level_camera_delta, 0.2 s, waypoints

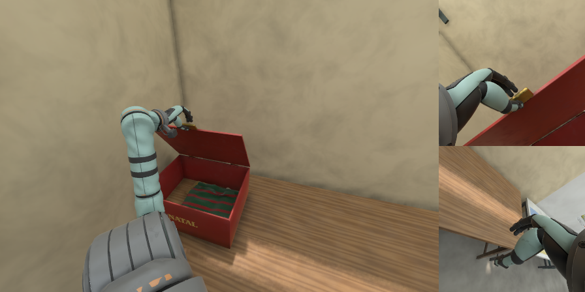R 461 472 -103, 0 100 0, 72 0 70, 62, tips 12 2 105, 18 76 105, 4 76 105. L -120 241 590, 36 75 55, -25 64 -72, 20, tips 13 -22 105, 18 -54 105, 3 -54 105. Base. Head 60 29. Camera 1495, -2 50 87, 100 3 0

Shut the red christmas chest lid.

R501500501500501500499t500500500i500500500m500500500 L501500501499500500499t500499500i500500500 B500500500 E499500
